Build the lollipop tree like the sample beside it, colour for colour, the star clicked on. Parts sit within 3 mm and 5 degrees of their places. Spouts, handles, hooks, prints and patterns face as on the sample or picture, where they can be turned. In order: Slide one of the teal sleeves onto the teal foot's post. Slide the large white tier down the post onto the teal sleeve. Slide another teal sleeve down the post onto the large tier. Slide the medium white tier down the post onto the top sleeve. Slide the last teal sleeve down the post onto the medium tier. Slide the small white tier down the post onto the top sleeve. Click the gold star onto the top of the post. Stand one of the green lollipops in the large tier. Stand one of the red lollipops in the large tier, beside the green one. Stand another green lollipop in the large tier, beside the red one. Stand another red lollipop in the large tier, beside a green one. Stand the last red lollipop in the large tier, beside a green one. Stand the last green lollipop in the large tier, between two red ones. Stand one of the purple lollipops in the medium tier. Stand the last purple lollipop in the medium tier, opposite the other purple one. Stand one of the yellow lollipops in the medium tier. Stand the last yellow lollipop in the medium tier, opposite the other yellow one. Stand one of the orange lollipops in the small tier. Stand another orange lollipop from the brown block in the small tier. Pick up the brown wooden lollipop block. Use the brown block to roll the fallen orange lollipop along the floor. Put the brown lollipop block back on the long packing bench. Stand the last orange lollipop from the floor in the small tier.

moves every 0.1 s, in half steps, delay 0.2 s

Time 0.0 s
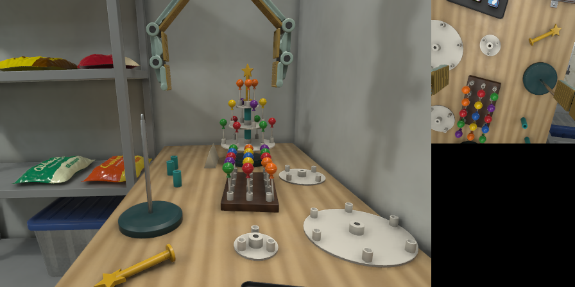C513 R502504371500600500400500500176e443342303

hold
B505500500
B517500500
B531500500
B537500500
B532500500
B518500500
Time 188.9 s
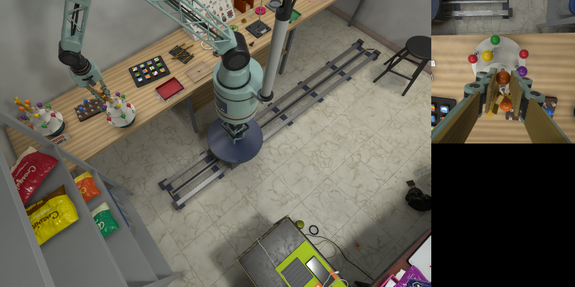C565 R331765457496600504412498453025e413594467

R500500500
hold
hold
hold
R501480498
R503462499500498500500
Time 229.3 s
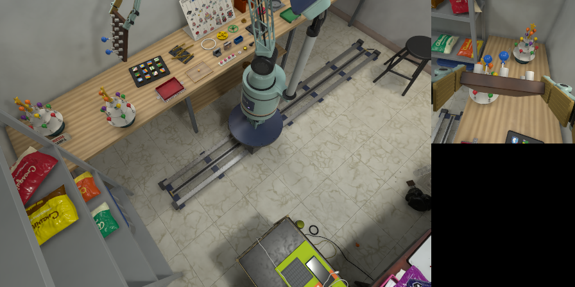C565 R371697524437557448437500577131e531613531

R502498501 B500500546
B500500552
B499500558
B500500563
B500500567
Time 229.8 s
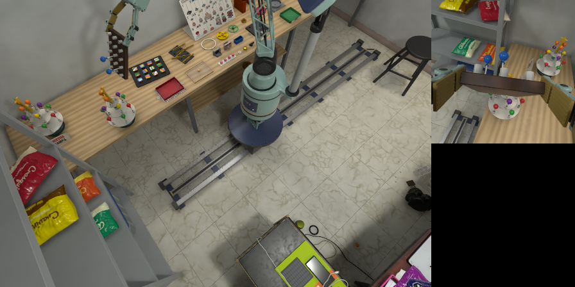C565 R375697487448557437423500564131e531613524

B500500571
B500500575
B500500579
B500500582
B500500584
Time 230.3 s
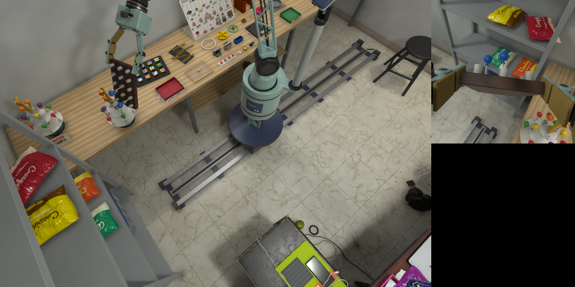C565 R392697436466558426409500541131e532613513

B500500584
B500500585
B500500586
B500500586
R501498503497498501500 B500500586
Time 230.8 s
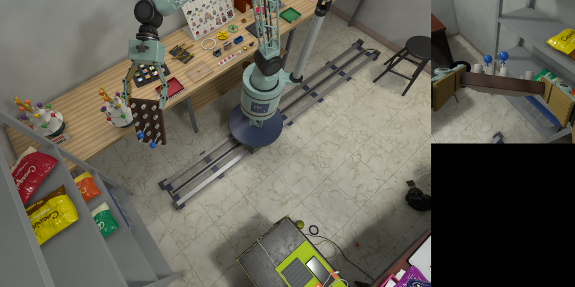C565 R424697390488558419401500514131e536613504

B500500584
B500500582
R499496502498500499500 B500500580
B500500576
B500500573
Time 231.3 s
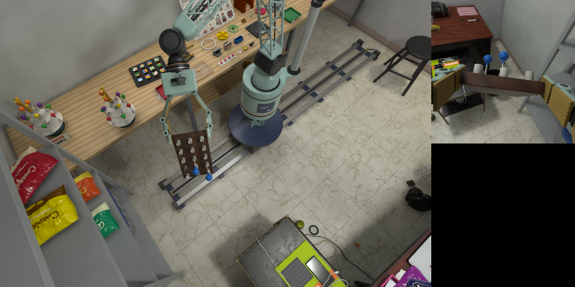C565 R473697351514558420402499482131e544613495

B500500569
B500500565
B500500560
B500500555
B500500549
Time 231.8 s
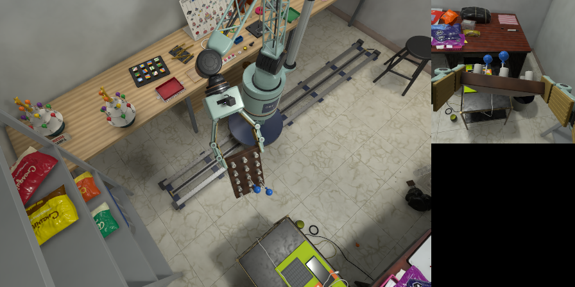C565 R521697332534558426409499458131e553613489

B500500543
B500500536
B500500530
B500500523
B500500516
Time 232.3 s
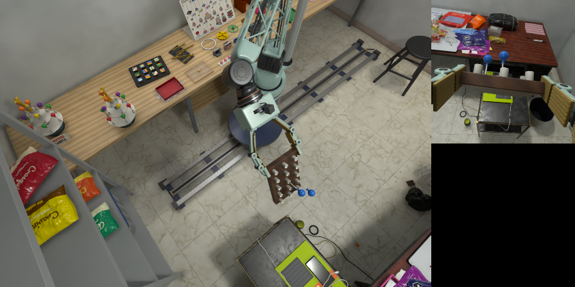C565 R553697327546558432417499444131e560613487

B500500509
hold
hold
hold
hold
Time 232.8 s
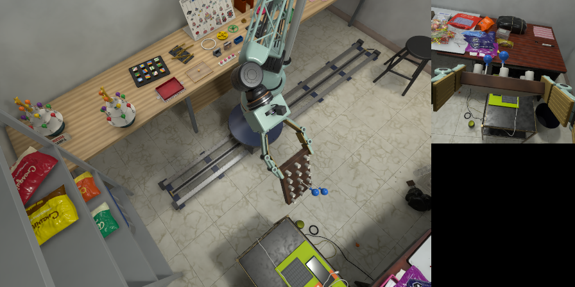C565 R561697326549558434420499440131e562613486

hold
R515506506
R533518510498498499500
R560534516498494499500
R578546520500492500500
R592552521501492498500
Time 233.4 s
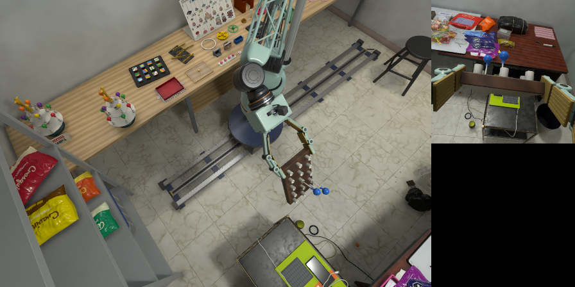C565 R565700327549557434420499439131e563612487

R595552525501490498500
R595554526503490499500
R595554526503488499500
R597554525503488499500
R595554525501490498500
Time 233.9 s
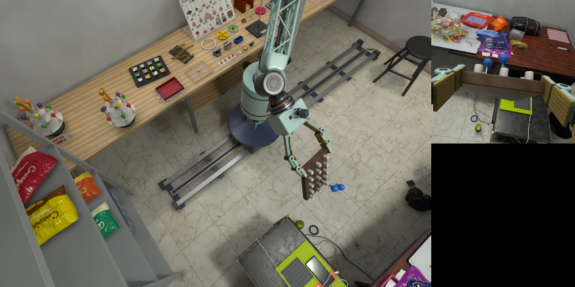C565 R590714333553557437425498434131e568612488

R597556525501490498500
R597554527501488498500
R597556525503488497500
R595554525503488497500
R596554523501490498500
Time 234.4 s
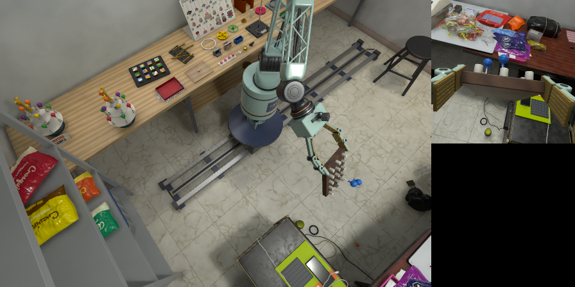C565 R616730340558557441430498429131e573613484

R595556525501490498500
R597554525501488498500
R595556525503488499500
R595556525503488499500
R595554525501490498500
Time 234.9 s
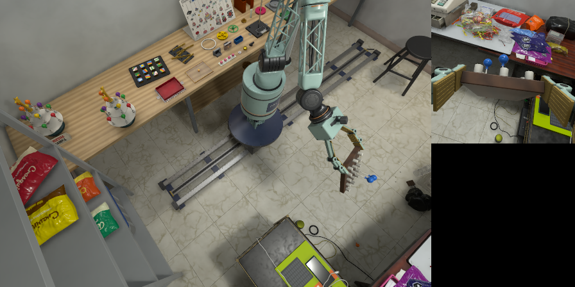C565 R641745346562557446435498424131e580615474

R596556523501490496500
R594560522501490496500
R592566517501490498500
R590568516501490498500
R586572515501490498500
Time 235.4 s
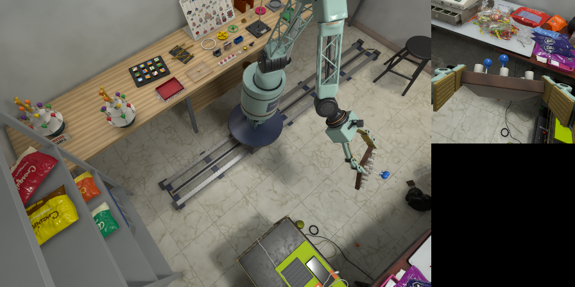C565 R666762352566557451441499419131e592620461

R582574513501492498500
R579580510503492499500
R578582508503492499500
R573586504501494498500
R570588500501494498500
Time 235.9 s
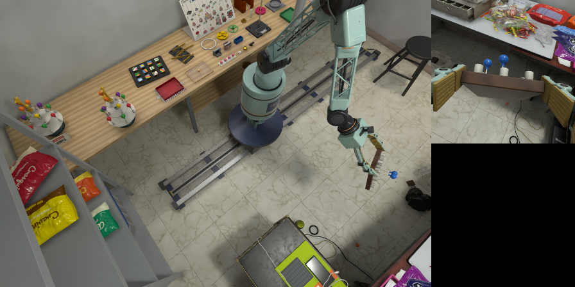C565 R689782356569558456446499416131e609631443

R565592498
R561594497502494501500
R555596495
R551598489
R547602488500498500500
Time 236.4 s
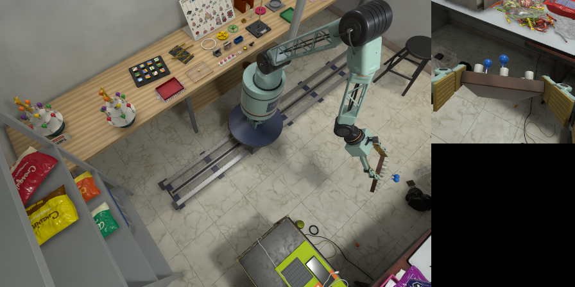C565 R706807356570558459450499413131e628650425

R543602486
R538602484
R535604481500498500500
R531606479
R527606478502500501500
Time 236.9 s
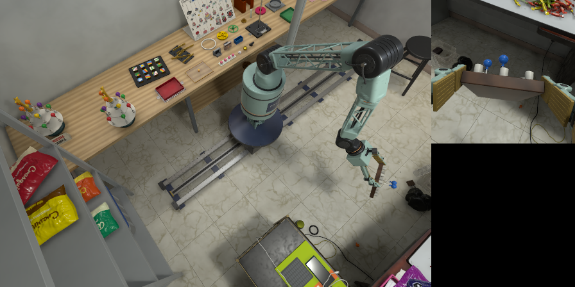C565 R718835352570559460451499413131e644673409

R525606477
R525604477
R524592481
R520574486
R513548488
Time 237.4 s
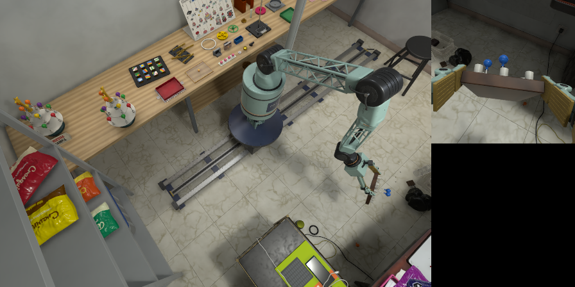C565 R725864347570560461452500412131e655699397

R507528492
R501510496
R501502498500500500500
hold
hold
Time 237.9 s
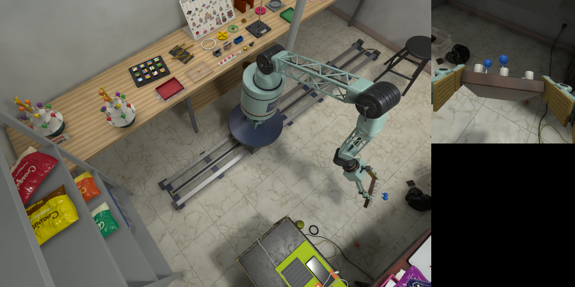C565 R728874345570560461451500413131e658707394

R501512492
R504530482499502497500
R510558467
R513576458499502497500
R516590451497504497500
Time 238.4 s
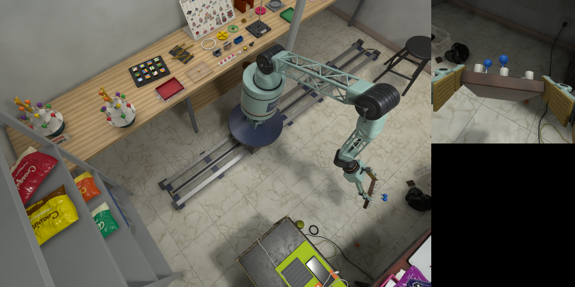C565 R729878342570560461451500413131e658714391

R516590451497504497500
R516592451497506497500
R514590450
R515590448498506499500
R515588448499506497500
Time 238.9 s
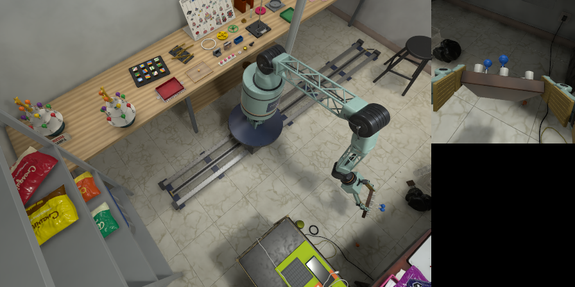C565 R733900330570558459450500414131e660735385

R514584445497506497500
R513582443497508497500
R511578442496508499500
R509574441496510499500
R508570439497510497500
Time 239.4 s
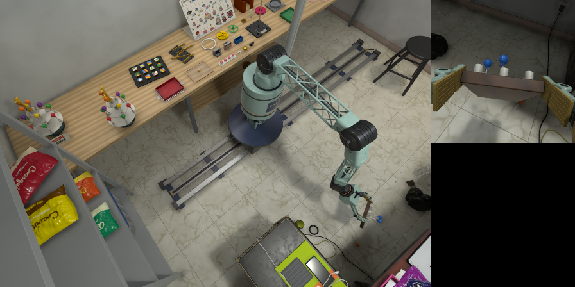C565 R737926314569557456446501416131e661768380

R508568439497510497500
R506564436496510499500
R506560436496512499500
R506560436497512497500
R506560436497512497500
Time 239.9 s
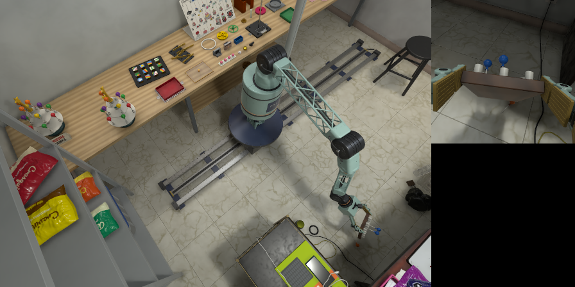C565 R740945297566556451440500420131e658792380

R506558436497512497500
R506556436495514496500
R507552441495512496500
R506548449495510496500
R505532463495508496500
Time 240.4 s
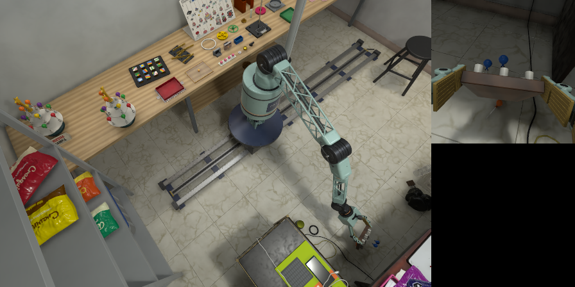C565 R742962280561556444433501426131e654821385

R504518478
R502506490
R501500496
hold
hold
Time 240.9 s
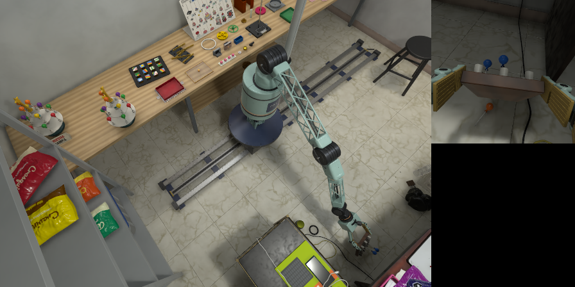C565 R743969273560554441429500429131e652834389

R503508497498504499500
R508520496498508499500
R512528496498510499500
R512528496499510497500
R507528498499508497500
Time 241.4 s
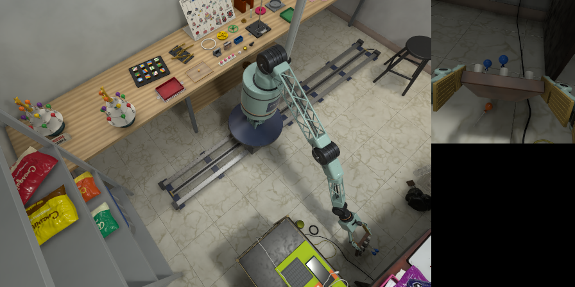C565 R743971272558555440428500431131e652838392

R502524501
R499516504
R496510505
R493506506
R493502506500498500500
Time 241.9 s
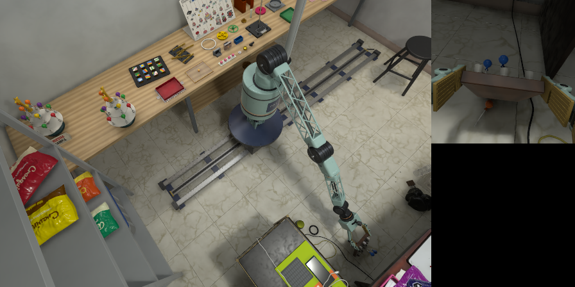C565 R745978272555555436424500435131e651853400

R493498506
R493496506502496501500
R494496504
R493496506501498503500
R493498508501498503500
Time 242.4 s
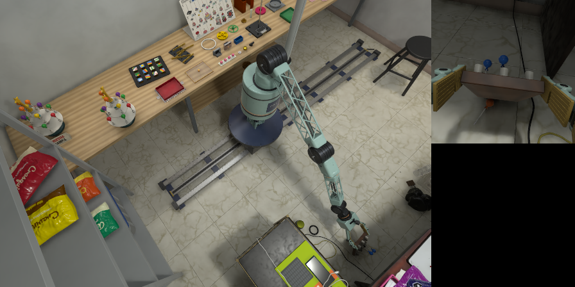C565 R743979274556555438425500433131e651848397

R492496510502496501500
R493494508
R492496510502496501500
R491498512
R493496512500498500500
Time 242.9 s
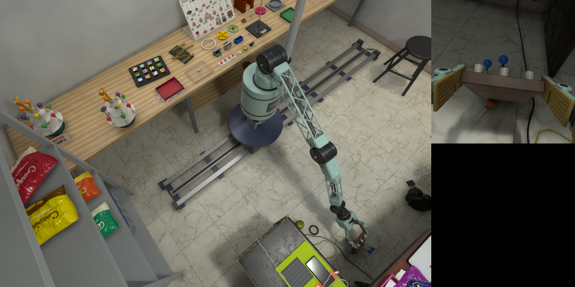C565 R741978276557556440427500432131e652842393

R493498514500498500500
R490498515501496503500
R490496515
R491494514502496501500
R491498514
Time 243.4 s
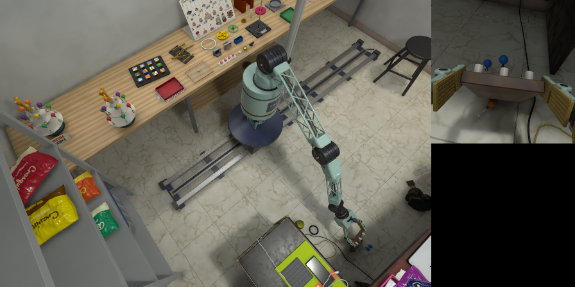C565 R739978280557558442429500430131e653835390

R490498515502498501500
R490496515501498503500
R491496514501496503500
R491496514
R491498512
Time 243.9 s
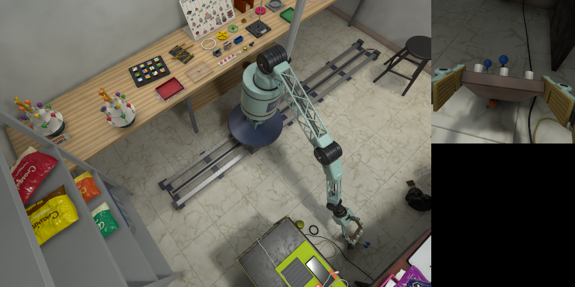C565 R736978284557559444430500428131e653829388

hold
R497498501
R500496500500498500500
hold
hold
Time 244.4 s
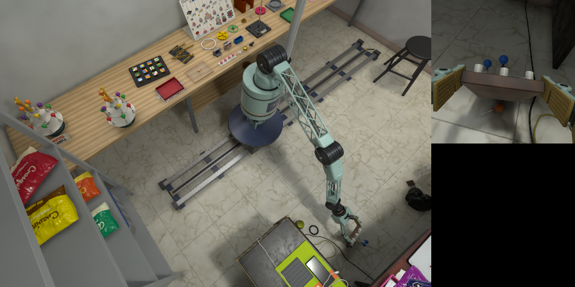C565 R735978286558560445431500428131e653828387

hold
hold
hold
hold
hold
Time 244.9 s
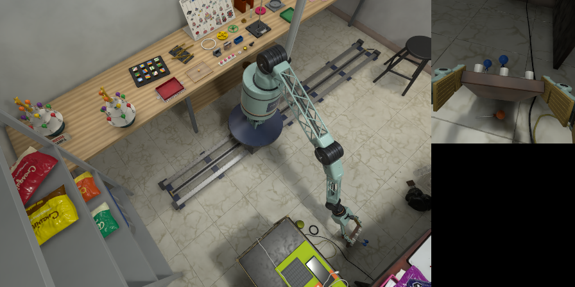C565 R735978286558560445432500427131e653828387

hold
hold
hold
hold
hold
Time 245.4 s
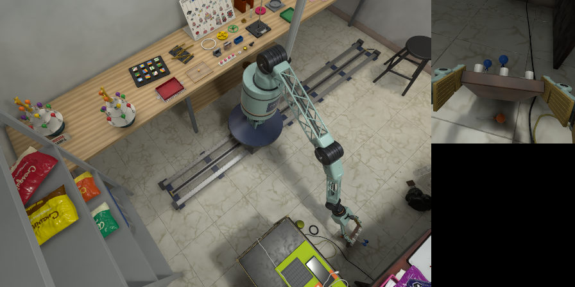C565 R735978286558560445432500427131e653828387

hold
R495494509502500501500
R489492519505498504500
R486490527506496507500
R485492529506494507500
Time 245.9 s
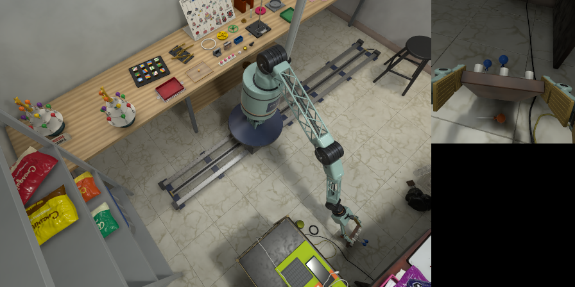C565 R734978286558561446431500427131e653826387

R487492523505496504500
R489496519
R492498516
R492498516
R492498516500498500500
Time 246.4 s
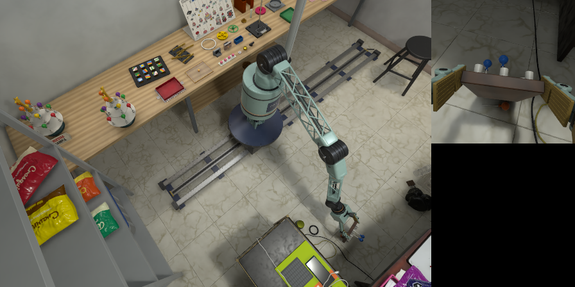C565 R731976293557566450434500425131e654817384

R491498518502498501500
R489498519
R489498519
R489498519500498500500
R490498522
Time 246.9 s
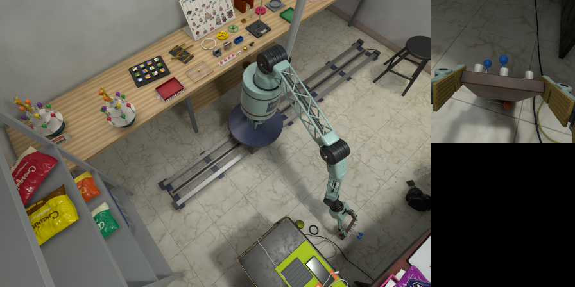C565 R728976298556566451434500425131e655813383

R488496521500498500500
R488498521
R490498522500498500500
R489500524
R487498523500498500500
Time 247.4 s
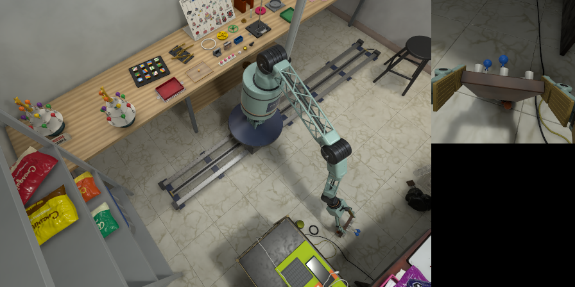C565 R725976303557566451435500424131e655810382

R487498523
R488496521501498498500
R490496522
R488498521500496500500
R488500521
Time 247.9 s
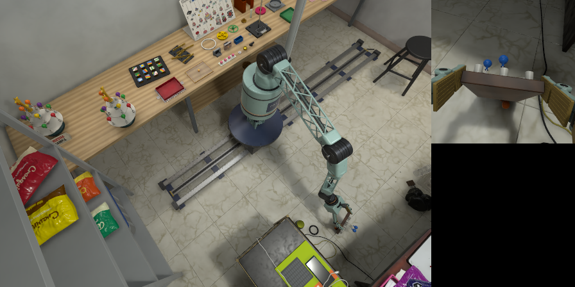C565 R722976309558566452436500423131e655807381

R488498521
R487498523
R490498522500498500500
R489500524
R488498521501498498500
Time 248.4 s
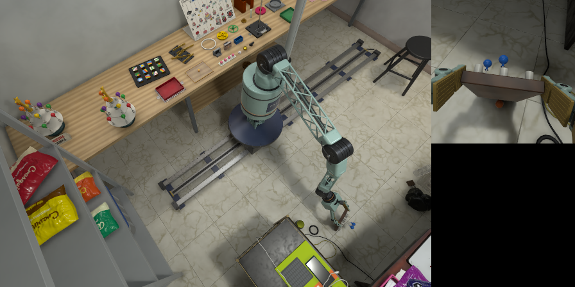C565 R719976315558566453437500422131e655805381

R488498521501498498500
R491498520
R492498516500498500500
R495498509
hold
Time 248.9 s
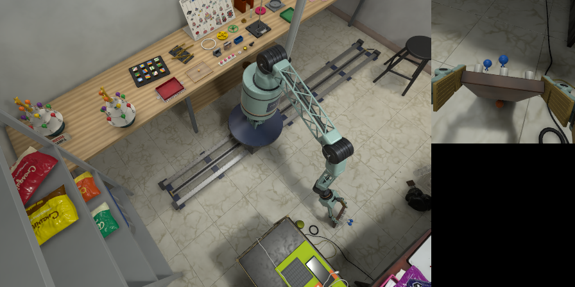C565 R716976321559567454438500421131e654804380

hold
hold
R495498509498498499500
R488498515
R482498521
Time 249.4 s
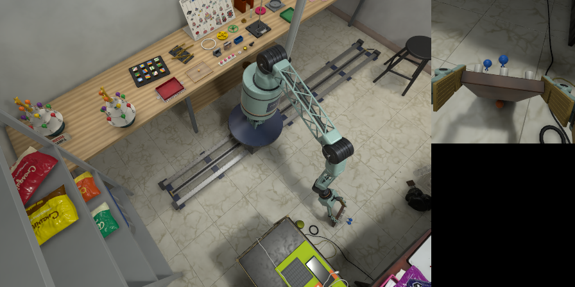C565 R716976322559567455439500421131e654804380

R480498527500498500500
R480496527500496500500
R478498526503496499500
R478498524501496498500
R478500526500496500500
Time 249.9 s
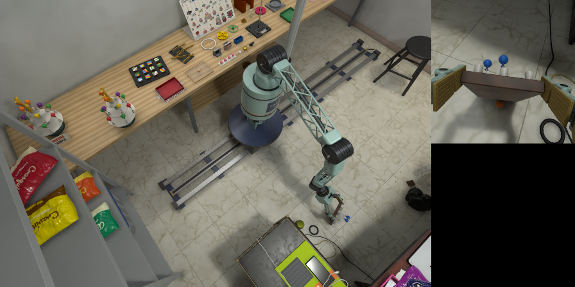C565 R711976327560566455440499420131e653803379

R478500526500496500500
R478498526
R478498526501498498500
R480498527500496500500
R480498527500496500500
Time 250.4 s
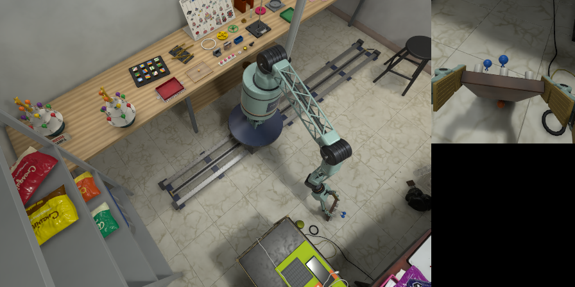C565 R705976335561567457442500418131e649802377

R480498527500496500500
R480498525
R478500526501496498500
R478500526
R478498526501496498500
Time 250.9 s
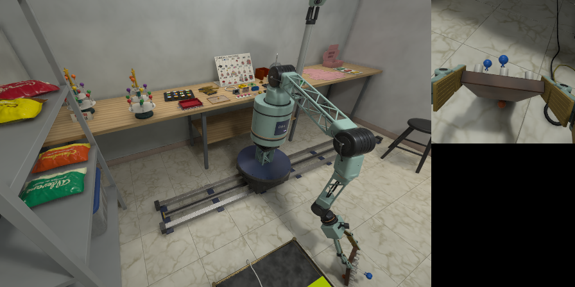C536 R696797379552567447429500430131e652623423

R483498530500496500500
R483498530
R485498530500496500500
R485498530
R486498526
